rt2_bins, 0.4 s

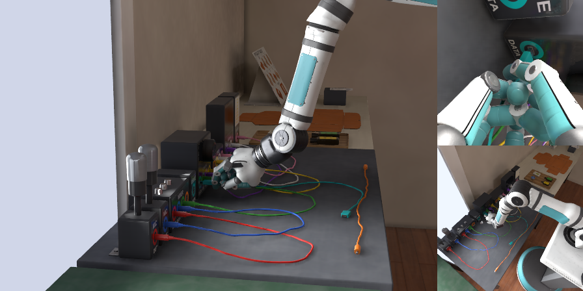R 732 35 34, 76 -29 -59, -9 -93 35, 16, tips 0 17 122, 5 -7 143, 2 10 144, 17 -12 100, 23 8 77. Base. Camera 407 1730 519, 18 -96 -21, -98 -19 0

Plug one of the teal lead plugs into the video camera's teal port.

0 131 128 128 128 128 128 217 128 128 128 128 128 128 128 128 128 128 128 128 128 128 128 128 128 128
